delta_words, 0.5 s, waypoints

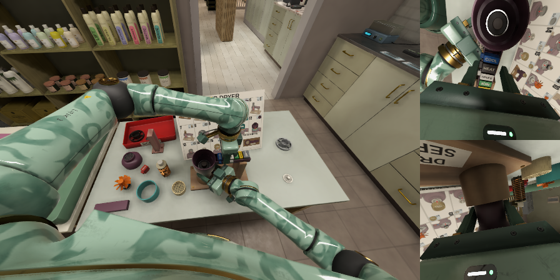R -22 562 274, -71 36 60, -65 0 -76, 58. L 58 457 285, 0 100 0, -9 0 100, 47. Base. Head 12 52. Camera 642, 0 79 61, 100 0 0

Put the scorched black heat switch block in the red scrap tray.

R right 0 tipaway 0 close 10 L right 0 tipaway 0 close 46 B500500500 E499500
